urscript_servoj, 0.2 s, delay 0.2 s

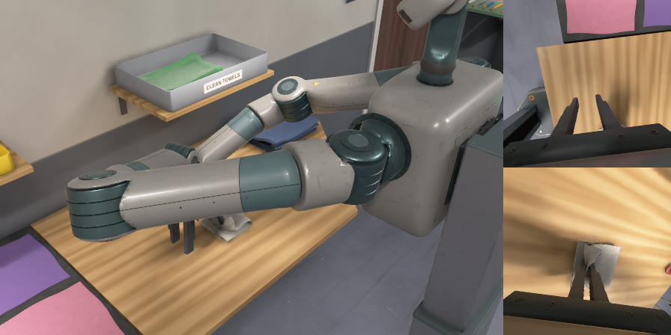R joints 77 -19 -117 53 -92 85 -104, 567 121 30, 0 -37 -93, 0 -93 37, 10. L joints 96 63 -118 127 74 -69 -23, 472 337 152, 7 0 -100, 100 0 7, 42. Torso joints 807. Base. Camera -296 901 1015, 57 -61 -56, -73 -68 0
servoj([1.3374, -0.3367, -2.0440, 0.9218, -1.6122, 1.4913, -1.8148]) # right
rq_move(235) # right
servoj([1.6749, 1.0987, -2.0540, 2.2221, 1.2907, -1.2093, -0.3956]) # left
rq_move(171) # left
set_torso([0.807])
set_base([0.000, 0.000, 0.0000])

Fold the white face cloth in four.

servoj([1.3344, -0.3469, -2.0446, 0.9065, -1.6118, 1.4924, -1.8196]) # right
rq_move(211) # right
servoj([1.6751, 1.0994, -2.0538, 2.2217, 1.2918, -1.2089, -0.3970]) # left
